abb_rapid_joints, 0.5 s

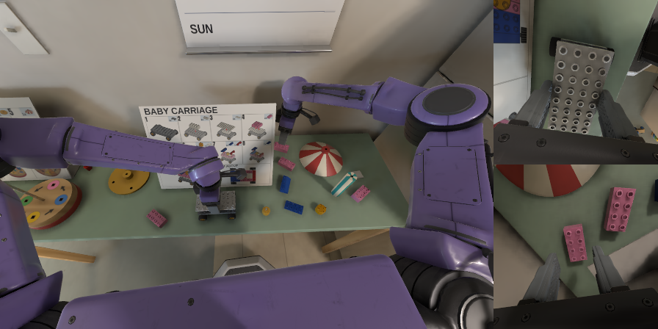R joints 110 32 52 78 -43 -81 -3, 592 -220 79, 0 0 -100, -88 47 0, 46. L joints 116 27 58 124 80 73 -27, 358 64 70, 0 1 -100, -100 7 0, 63. Torso joints 695. Base. Camera 120 -9 619, 55 -7 -83, -12 -99 0
T_ROB_R: MoveAbsJ [109.8,31.9,51.6,77.7,-43.2,-80.6,-3.5], vmax, fine, tool0;
T_ROB_R: g_MoveTo 46.3;
T_ROB_L: MoveAbsJ [116.1,27.2,57.6,124.3,79.5,73.1,-26.5], vmax, fine, tool0;
T_ROB_L: g_MoveTo 62.9;
Set_torso [695.2];
Set_base [0.0,0.0,0.0];

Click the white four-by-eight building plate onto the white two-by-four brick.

T_ROB_L: MoveAbsJ [115.2,26.9,56.9,124.2,78.5,72.1,-25.8], vmax, fine, tool0;
T_ROB_L: g_MoveTo 51.7;
Set_base [0.1,0.0,0.0];
